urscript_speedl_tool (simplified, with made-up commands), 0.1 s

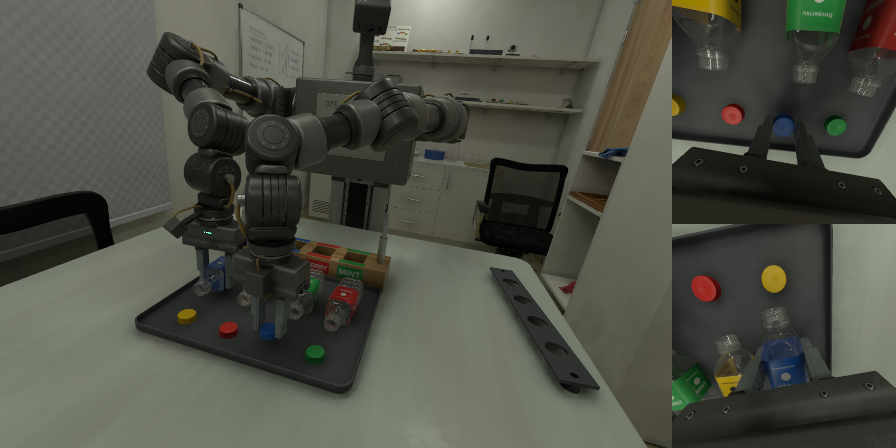R -207 327 556, 0 100 0, -98 0 22, 45. L -78 329 428, 0 100 0, 93 0 -37, 30. Base. Camera 370, 3 33 94, 100 -9 0

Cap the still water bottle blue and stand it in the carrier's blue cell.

right: speedl(in_tool([-0.003, -0.038, -0.171, 0.18, 0.41, -0.36]), a=5)
right: rq_move(156)
left: speedl(in_tool([0.004, -0.006, -0.246, 0.00, 0.00, 0.00]), a=5)
left: rq_move(254)
set_base([0.000, 0.000, 0.00])
